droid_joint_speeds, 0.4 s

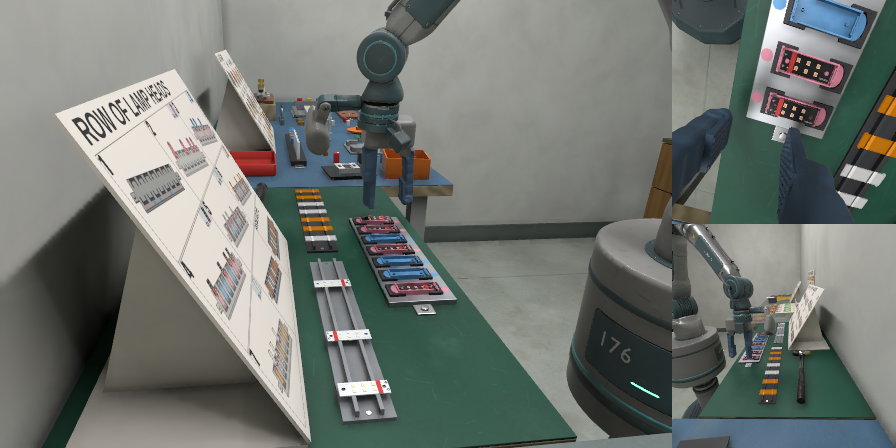R joints 44 27 111 -11 39 70, 378 -381 43, -5 -12 -99, 96 -27 -1, 49. Torso joints 76. Base. Camera 783 357 310, -39 -85 -35, -91 40 2

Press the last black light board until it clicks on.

[0.00, 0.04, 0.01, -0.02, -0.05, 0.02, 0.46, 0.000, 0.000, 0.000, 0.000]
